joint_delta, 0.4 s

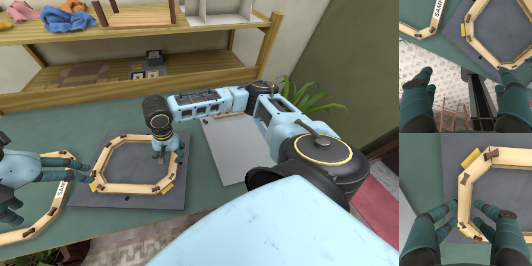R joints 69 45 -76 122 77 -96 21, 383 -125 959, 0 1 -100, 59 80 1, 30, tips 19 -23 131, 19 23 131, -19 23 132, -19 -23 131. L joints 104 49 -86 120 -74 98 -18, 384 146 1104, 0 0 -100, 0 -100 0, 112, tips 19 66 131, 19 -66 131, -19 -66 131, -19 66 131. Torso joints 734. Base. Head -39 52. Camera 113 -47 1428, 48 -39 -79, -62 -78 0

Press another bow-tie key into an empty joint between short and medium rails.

R501647522457528533510501t500500500i500500500m500500500r500499500 L501499500499500501500500 B500500500
